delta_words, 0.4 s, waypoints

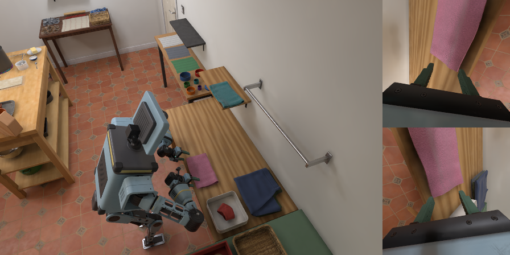R -41 1512 883, 71 66 25, 62 -75 22, 60. L -112 1512 1109, 70 67 25, -63 74 -22, 60. Base. Camera 2349, -3 73 68, 100 4 0

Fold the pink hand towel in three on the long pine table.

R left 3 up 6 near 1 tipaway 0 L left 2 up 6 near 1 tipright 1 B501500500
